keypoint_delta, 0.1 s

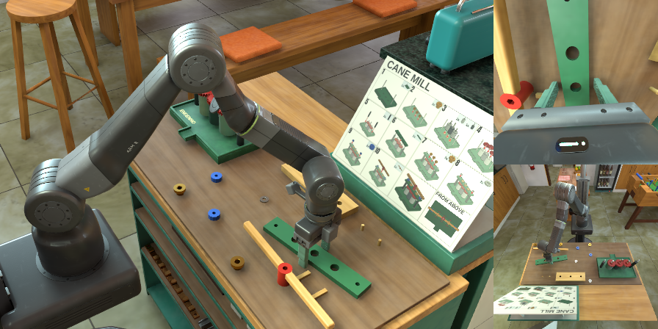R 165 994 897, 0 100 0, 72 0 70, 70. Base. Camera 1019, 0 63 78, 100 -1 0

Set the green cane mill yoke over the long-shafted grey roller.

R500500500530500528472500472 B500500500
